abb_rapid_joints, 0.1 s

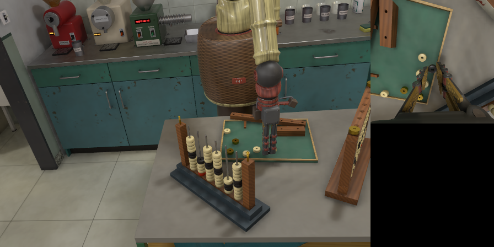R joints -6 40 32 82 0 26 87, 624 66 58, 0 0 -100, 99 16 0, 24. Torso joints 417. Base. Camera 1549 -78 781, -83 -12 -54, -6 99 -12
MoveAbsJ [-6.2,39.5,32.4,81.5,-0.1,26.3,87.3], vmax, fine, tool0;
g_MoveTo 24.5;
Set_torso [417.2];
Set_base [0.0,0.0,0.0];

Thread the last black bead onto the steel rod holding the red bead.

MoveAbsJ [-3.3,36.5,30.6,82.2,0.8,31.0,90.6], vmax, fine, tool0;
g_MoveTo 18.8;
Set_base [0.1,0.0,0.0];
